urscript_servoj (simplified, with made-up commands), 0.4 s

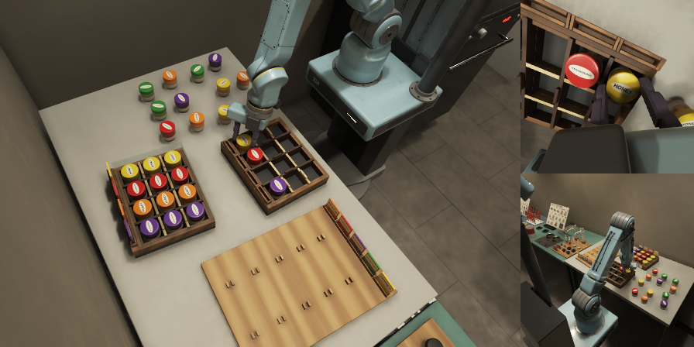R joints 3 36 13 122 2 7 -33, 532 89 62, 26 18 -95, 57 -82 0, 41. Torso joints 531. Base. Camera 914 581 861, -36 -41 -84, -83 55 9
servoj([0.0523, 0.6334, 0.2349, 2.1343, 0.0381, 0.1137, -0.5790])
rq_move(110)
set_torso([0.531])
set_base([0.000, 0.000, 0.0000])

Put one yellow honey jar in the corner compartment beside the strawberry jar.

servoj([0.0519, 0.6367, 0.2345, 2.1349, 0.0388, 0.1100, -0.5781])
rq_move(57)
set_base([0.000, 0.000, -0.0004])
